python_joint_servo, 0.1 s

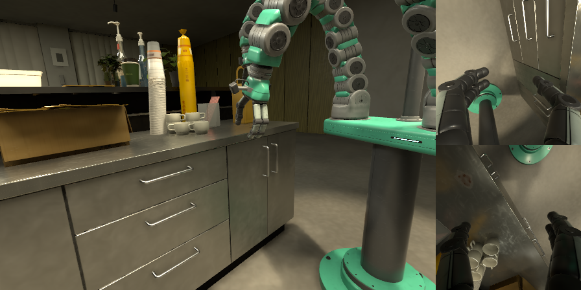R joints 10 6 -1 21 2 26 -99, 561 -288 416, 0 0 -100, 0 100 0, 126, tips 0 -75 146, 12 74 147, -12 74 147. L joints -6 14 6 18 12 19 94, 720 118 276, 14 -32 -94, 18 -92 34, 74, tips 0 51 146, 12 -41 147, -12 -41 147. Camera 934 715 363, -20 -96 -21, -98 21 -5
right.servo_j([0.166, 0.107, -0.019, 0.363, 0.036, 0.456, -1.732])
right.gripper.move(0.126)
right.move_thumb(0.000, -0.075, 0.146)
right.move_index(0.012, 0.074, 0.147)
right.move_middle(-0.012, 0.074, 0.147)
left.servo_j([-0.101, 0.242, 0.099, 0.319, 0.215, 0.336, 1.636])
left.gripper.move(0.074)
left.move_thumb(0.000, 0.051, 0.146)
left.move_index(0.012, -0.041, 0.147)
left.move_middle(-0.012, -0.041, 0.147)

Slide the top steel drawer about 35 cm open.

left.servo_j([-0.165, 0.270, 0.151, 0.308, 0.283, 0.300, 1.616])
left.gripper.move(0.056)
left.move_thumb(0.000, 0.042, 0.146)
left.move_index(0.012, -0.029, 0.147)
left.move_middle(-0.012, -0.029, 0.147)
